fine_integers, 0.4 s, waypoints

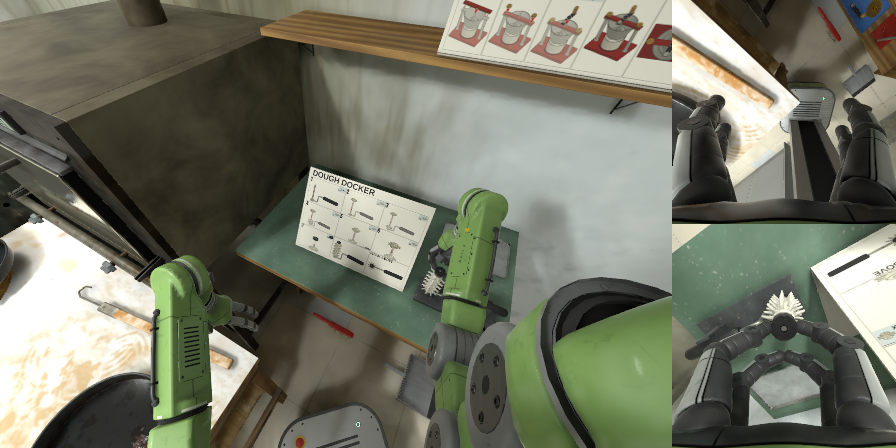R 411 -421 148, 0 0 -100, 91 40 0, 23, tips 19 -19 146, 18 20 146, -18 6 141, -18 -6 141. L 394 201 129, 0 0 -100, 0 -100 0, 126, tips 18 74 147, 18 -74 147, -18 -74 147, -18 74 147. Base. Camera 107 -20 811, 62 -15 -77, -24 -97 0
41091,-42108,14809,17123,26303,43,2296,1853,-1906,14636,1842,1990,14642,-1842,565,14109,-1842,-578,14133,39403,20060,12927,-31407,0,23,12610,1842,7401,14657,1842,-7408,14653,-1842,-7408,14653,-1842,7408,14653,0,0,0

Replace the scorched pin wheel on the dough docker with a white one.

39542,-42034,14810,26885,16252,77,784,1898,-162,13930,1742,-507,13543,-1842,-319,13674,-1842,309,13681,39400,20071,12899,-31416,-2,10,12610,1842,7401,14657,1842,-7409,14653,-1842,-7409,14653,-1842,7409,14653,7,-3,-1
